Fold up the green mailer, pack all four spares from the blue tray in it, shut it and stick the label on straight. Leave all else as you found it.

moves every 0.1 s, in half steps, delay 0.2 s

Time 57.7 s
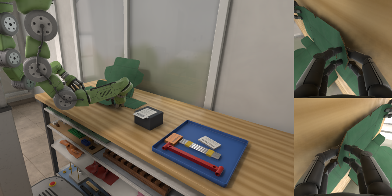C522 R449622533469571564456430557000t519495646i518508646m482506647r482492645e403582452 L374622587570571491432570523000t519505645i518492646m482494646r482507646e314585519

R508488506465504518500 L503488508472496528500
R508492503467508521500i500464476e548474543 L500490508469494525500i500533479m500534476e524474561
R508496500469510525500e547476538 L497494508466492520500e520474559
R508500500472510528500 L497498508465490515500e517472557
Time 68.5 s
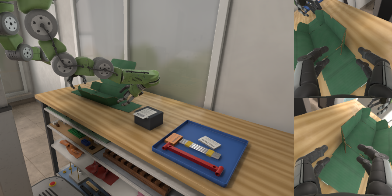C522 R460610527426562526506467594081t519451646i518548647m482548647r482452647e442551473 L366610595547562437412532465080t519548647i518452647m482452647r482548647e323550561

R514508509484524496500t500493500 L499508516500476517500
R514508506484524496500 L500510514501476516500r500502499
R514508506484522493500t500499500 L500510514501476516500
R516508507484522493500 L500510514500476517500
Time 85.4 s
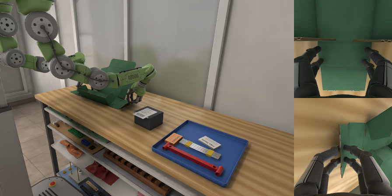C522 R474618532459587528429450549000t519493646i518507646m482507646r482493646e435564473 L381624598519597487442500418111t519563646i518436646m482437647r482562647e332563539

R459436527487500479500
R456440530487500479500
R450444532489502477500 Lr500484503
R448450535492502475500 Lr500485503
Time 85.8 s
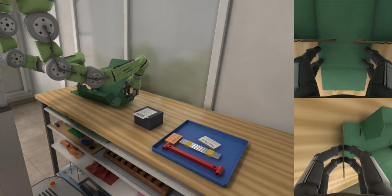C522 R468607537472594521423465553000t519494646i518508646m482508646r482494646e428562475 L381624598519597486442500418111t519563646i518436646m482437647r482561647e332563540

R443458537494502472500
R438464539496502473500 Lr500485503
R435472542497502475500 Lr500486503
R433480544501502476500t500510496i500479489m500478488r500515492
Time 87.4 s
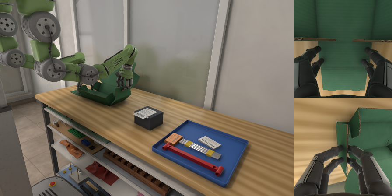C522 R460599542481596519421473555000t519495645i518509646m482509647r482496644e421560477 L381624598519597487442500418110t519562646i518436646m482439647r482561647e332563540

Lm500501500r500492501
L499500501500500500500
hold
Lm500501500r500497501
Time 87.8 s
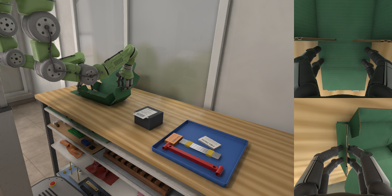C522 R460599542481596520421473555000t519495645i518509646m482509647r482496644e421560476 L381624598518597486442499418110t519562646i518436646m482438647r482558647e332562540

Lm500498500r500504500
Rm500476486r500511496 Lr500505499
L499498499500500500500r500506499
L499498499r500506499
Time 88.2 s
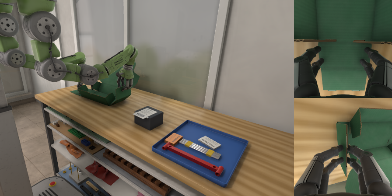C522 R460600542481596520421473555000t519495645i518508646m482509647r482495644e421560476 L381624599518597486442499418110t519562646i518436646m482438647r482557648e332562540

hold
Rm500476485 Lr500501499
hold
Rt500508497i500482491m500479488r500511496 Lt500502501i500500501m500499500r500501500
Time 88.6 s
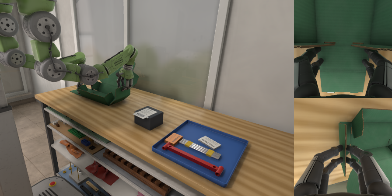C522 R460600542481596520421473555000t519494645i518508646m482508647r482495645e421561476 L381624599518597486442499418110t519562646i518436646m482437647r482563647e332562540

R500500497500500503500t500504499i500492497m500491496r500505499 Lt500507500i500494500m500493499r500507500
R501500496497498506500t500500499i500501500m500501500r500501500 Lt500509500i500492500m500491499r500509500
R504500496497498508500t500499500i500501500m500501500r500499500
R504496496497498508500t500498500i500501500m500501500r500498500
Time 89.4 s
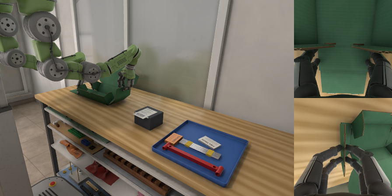C522 R462598542474595518422469554004t519491646i518511647m482511647r482492646e424558477 L381624599518597486442499418126t519572646i518428646m482428646r482572646e332562540

R501474496504500504500t500481501i500517500m500517500r500481501
R503474497504500504500t500483500i500517500m500517500r500482500 L499496499
R514482489504500507500t500489500r500488500 L499472496499500493500
R530488479507500510500r500493500 L499444490494500489500
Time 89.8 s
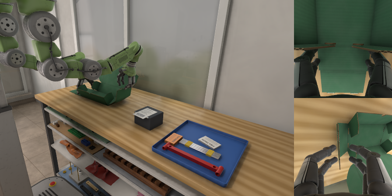C522 R462593541471593520423464553038t519473647i518527647m482527647r482474646e425554477 L381624599518597486442499418126t519572646i518428646m482428646r482572646e332562540

R538494470508500511500 L497438492489500483500
R540498469507500510500e531478489 L497454494483500475500e494486511
R540500472507500510500 L497466500479500470500
R538504473508500511500 L496474501479500470500
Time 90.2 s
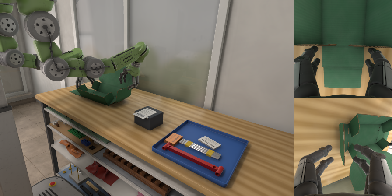C522 R469591536463590525426455551055t519465646i518536646m482535647r482465646e431549475 L381613597530593480442501418126t519572646i518428646m482428646r482572646e329559540

R533514476508500514500 L496478501479500470500
R525518480508500514500 L497478500480500469500
R518526484510500513500 L503476497479500467500
R513532487508500511500 L507476496479500470500
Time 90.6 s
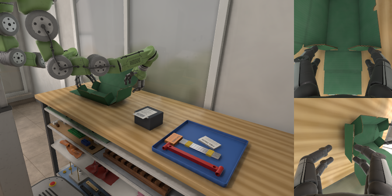C522 R476593532455584531431445548055t519465646i518536646m482535647r482465646e438548473 L381608598549580466443501418126t519572646i518428646m482428646r482572646e326556545

R506538492508502511500 L511478494479500470500
R501542496510502513500 L516480490479500470500
R500544497510500513500 L518480490480500469500
R499544499510500513500 L521480490480500469500
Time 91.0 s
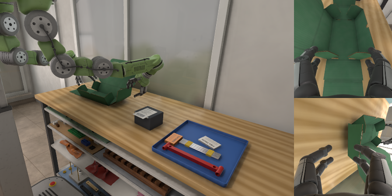C522 R478600530448578536436437545055t519465646i518536646m482535647r482465646e442550472 L384603596563564456443500418126t519572646i518428646m482428646r482572646e324554549

R499546499510500513500 L521480490479500470500
R500544497510500513500e513506501 L518482490479500470500e501510521
R499528499e516504501 L511486492487500479500e501512513
R497510497503502503500e507502501 L503494494494500492500e500506506
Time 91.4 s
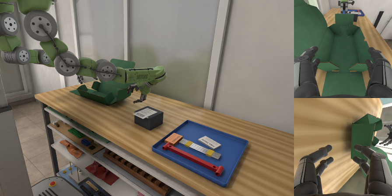C522 R478611531440568541444427539055t519465646i518536646m482535647r482465646e447553471 L390598594576538447443500418126t519572646i518428646m482428646r482572646e324554555

Re501500501
hold
hold
hold
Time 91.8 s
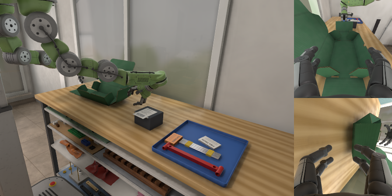C522 R478612530439567543445426538055t519465646i518536646m482535647r482465646e448554471 L390597594577534446443500418126t519572646i518428646m482428646r482572646e324555555

L503506497494500492500
L503514494489500483500
L504518493487500479500
R497498500 L503516494490500482500
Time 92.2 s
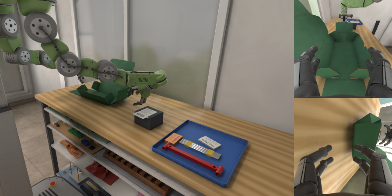C522 R478612530439567543445426538055t519465646i518536646m482535647r482465646e448554471 L391599593579527445443500418126t519572646i518428646m482428646r482572646e324556557

L500510494494500489500
L499502496
hold
hold
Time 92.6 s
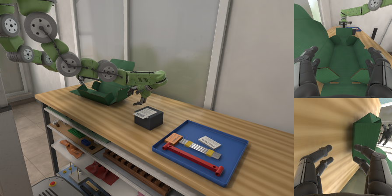C522 R478612531439567543445426538055t519465646i518536646m482535647r482465646e447554471 L391601593581517444443501418126t519572646i518428646m482428646r482572646e325556560

hold
L499504499t500497500i500504500m500504500r500496500
L497510497t500491500i500510500m500510500r500491500
L497510497t500488500i500513500m500513500r500487500
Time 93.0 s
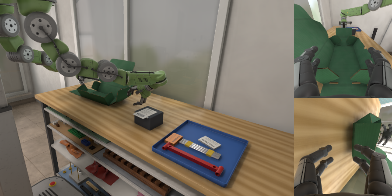C522 R478612531439567543445426538055t519465646i518536646m482535647r482465646e447554471 L392601593581518444443501418126t519572646i518428646m482428646r482572646e325556560

L497510497t500490500i500512500m500513500r500488500
L499508496t500493500i500512500m500513500r500488500
Lt500495500i500513500m500513500r500488500
L497508494499500501500t500495500i500513500m500513500r500488500
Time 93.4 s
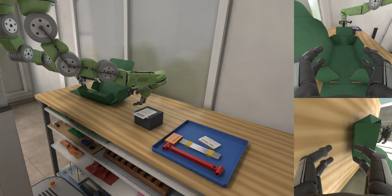C522 R478612531439567543445426538055t519465646i518536646m482535647r482465646e448554471 L392602593581518444443502418100t519559647i518443646m482442646r482557646e325557561

L497508494t500494500i500513500m500513501r500488500
Lt500492500i500512500m500513501r500488500e499516490
L497508494499500501500t500491500i500512500m500512500r500488500
L497506494500500503500t500490500i500512500m500512500r500488500
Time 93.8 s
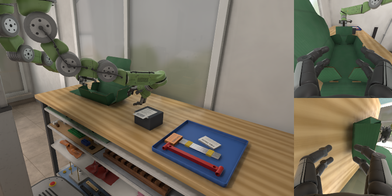C522 R478612530439567543445426538055t519465646i518536646m482535647r482465646e448554471 L391603593581518444443502418077t519552647i518459646m482458647r482543646e325557560

L499506496t500491500i500512500m500512500r500488500
R499498499 Lt500490500i500505500m500505500r500494500
L499504496499500501500t500488500i500505500m500504500r500495500
Lt500488500r500496500
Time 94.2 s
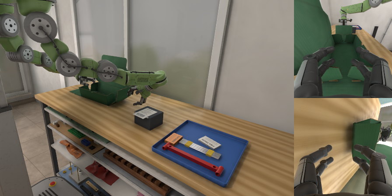C522 R478612531439567543445426538055t519465646i518536646m482535647r482465646e448554471 L391604592581520444443502418049t519538647i518473646m482474647r482528647e325559559

L497504494500500503500t500499500i500503500m500504500
Lt500496499i500509498m500508498r500490498
L499504496t500493497i500513496m500512496r500486496
L499504496499500501500t500491497i500512496m500511496r500487496
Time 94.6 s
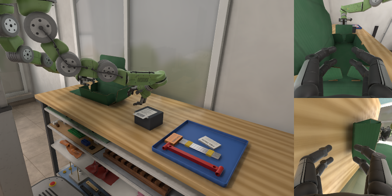C522 R478612530439567543445426538055t519465646i518536646m482535647r482465646e448554471 L391604592580521444443501418038t519530647i518476646m482477646r482525646e324559559

L499502496t500493499i500507498m500506498r500493498
L499502496t500501502i500489503m500488504r500511503
L499500496501500501500m500483505r500515505
L497502494m500483504r500516504
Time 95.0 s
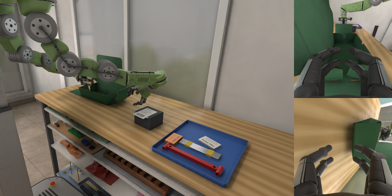C522 R478612531439567543445426538055t519465646i518536646m482535647r482465646e448554471 L391605592580521444443501418017t519521644i518488643m482488643r482512643e324559558

L497504497500500503500m500486502r500510502
L497506497r500502500
Lt500501500r500498499
L499508499499500501500r500497499
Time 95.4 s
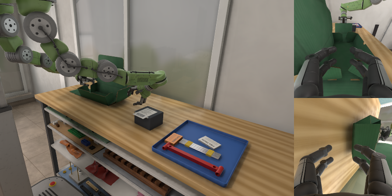C522 R478612530439567543445426538055t519465646i518536646m482535647r482465646e448554471 L391605591580523445443501418032t519524646i518476646m482474647r482528647e324559558

L499508499m500494501
L499508496497500503500
Lm500495500r500499500
L500510497497500503500
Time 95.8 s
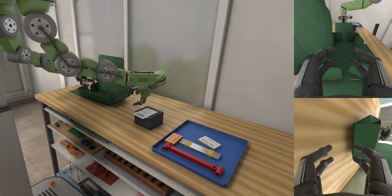C522 R478612530439567543445426538055t519465646i518536646m482535647r482465646e448554471 L391605591580524445443502418033t519525646i518476646m482473647r482525646e324560557

L499512499m500496500
L497514497m500495501
hold
L499512499
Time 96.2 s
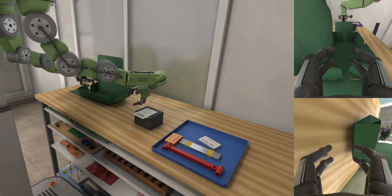C522 R478612530439567543445426538055t519465646i518536646m482535647r482465646e448554471 L391606591580525445443503418033t519525646i518476646m482476646r482524646e324560557

hold
Lm500491502
Lm500490502
L501508499493500504500m500489502
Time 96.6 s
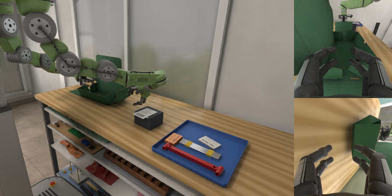C522 R478612530439567543445426538055t519465646i518536646m482535647r482465646e448554471 L391606591580525446443503418033t519525646i518476646m482479646r482524646e324560557

L503504500482498510500e506496511
L506500503470496515500m500489501
Re500498500 L506498503466494520500e507490518
L506500503466494520500m500488501
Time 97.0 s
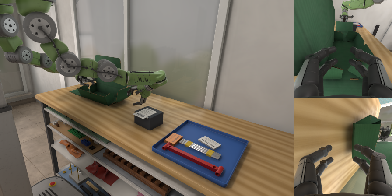C522 R478612530439567543445426538055t519465646i518536646m482535647r482465646e448554471 L391605592580524445445492417033t519525646i518476646m482478647r482524646e325559558

L503502503477496514500
Lm500487502
Lm500486502
hold
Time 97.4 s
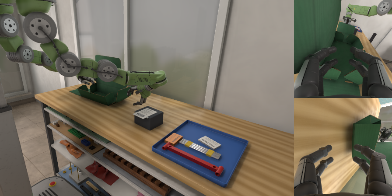C522 R478612530439567543445426538055t519465646i518536646m482535647r482465646e448553471 L392604593579524444449476417033t519525646i518476646m482478646r482524646e325557560

Li500499501m500485502
hold
Lt500503500i500496501m500481501r500503500
L497510497494502500500t500508500i500492500m500474500r500509500
L496510496t500513500i500487499m500466498r500514500
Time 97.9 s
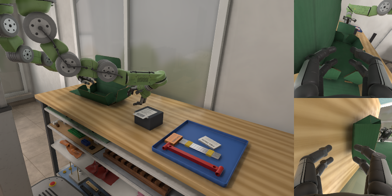C522 R478612530439567543445426538055t519465646i518536646m482535647r482465646e448553471 L392604593579524444449476417034t519525646i518475647m482478647r482524646e325557560

L496510496497502500500t500516500i500481499m500458496r500517500
L496512493t500517500i500482499m500456493r500517500
L494514492497502500500t500511500i500488500m500459492
L494514492497502500500m500465492
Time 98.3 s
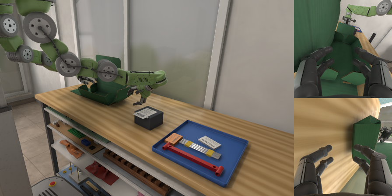C522 R478612530439567543445426538055t519465646i518536646m482535647r482465646e448553471 L392603592579524444448477418060t519538647i518463647m482464647r482537647e325557560

L493514493
L493514493494500500500m500480494
L494516492m500486496
L497514492493502501500m500491497
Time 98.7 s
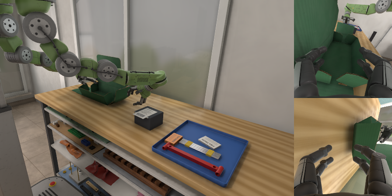C522 R478612530439567543445426538055t519465646i518536646m482535647r482465646e448553471 L391603591579525444447481417082t519549647i518451647m482437644r482548647e324558557

L496512490493504501500m500495499
L496512490493502501500m500498500
L494512489493502501500m500502501
L494512489493502501500m500505502
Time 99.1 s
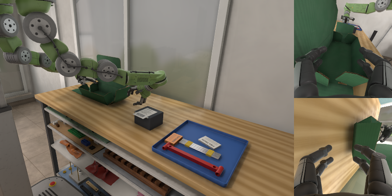C522 R478612530439567543445426538055t519465646i518536646m482535647r482465646e448553471 L390603590579525444447483417082t519549647i518451647m482434643r482548647e324559556

L493510487493502501500m500508502
L493510487494502500500m500511503
L493506490m500510502
L492504491497500500500m500510501
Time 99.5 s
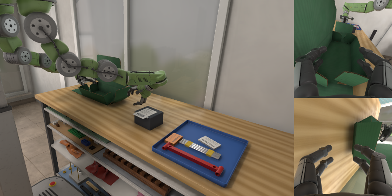C522 R478612530439567543445426538055t519465646i518536646m482535647r482465646e448553471 L390604589579525444446484417082t519549647i518451647m482439645r482548647e324560555

L493504493503500497500m500508501
L496506493510500493500m500506500
L496506493513502490500m500502500
L494506494511502492500
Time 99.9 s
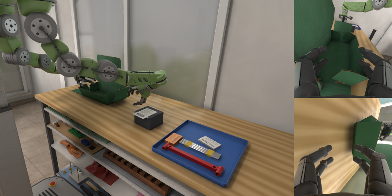C522 R478612531439567543445426538055t519465646i518536646m482535647r482465646e448554471 L389605588579525444445487417082t519549647i518451647m482451647r482548647e323561553

Lm500499500
L497500497503500497500
Lm500498500
L499500499
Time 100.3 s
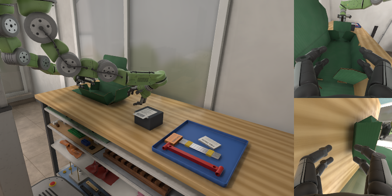C522 R478612531439567543445426538055t519465646i518536646m482535647r482465646e448554471 L388606587580524445444495417082t519549647i518451647m482452647r482548647e322562552

hold
hold
hold
L499488499t500503500i500497500m500497500r500503500
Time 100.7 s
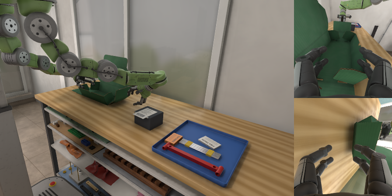C522 R478612531439567543445426538055t519465646i518536646m482535647r482465646e448554471 L388607587580524445444496417082t519549647i518451647m482451647r482549647e322562552

L499478499t500508500i500492500m500490500r500509500
L499474501t500513500i500487500m500486500r500514500
L500476506t500517500i500484500m500484500r500517500
L501480513500504497500t500514500i500484500m500486500r500515500
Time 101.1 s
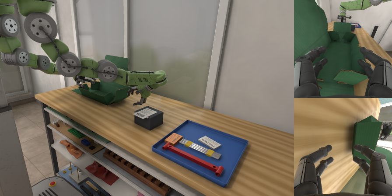C522 R478612531439567543445426538055t519465646i518536646m482535647r482465646e448554471 L389604587580524445444495417089t519552647i518448647m482447647r482552647e322562551

L504484518
L507488521501504496500t500504500i500496500
L507492521501504496500r500501500
L504492521501506496500
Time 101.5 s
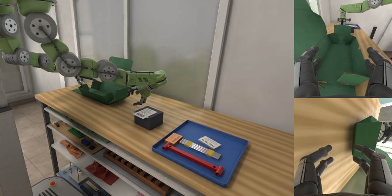C522 R478612531439567543445426538055t519465646i518536646m482535647r482465646e448554471 L389600590579523443442496418126t519571647i518428647m482428647r482572647e324558556

L504490521501506496500
L504490521503504497500
L504492518503504497500
L503494511
